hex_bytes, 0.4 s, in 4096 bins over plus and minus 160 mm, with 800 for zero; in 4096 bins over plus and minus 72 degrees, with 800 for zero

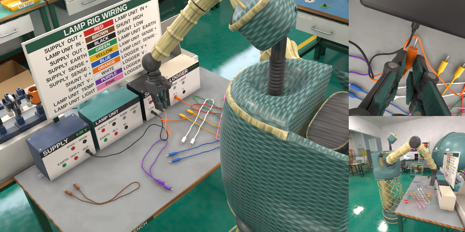R -158 1171 1566, 8 99 -7, 73 -1 68, 13. Base. Camera 2064, -5 62 78, 100 8 0

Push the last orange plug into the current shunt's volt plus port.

8D67EA7F480280D800FFF800800800
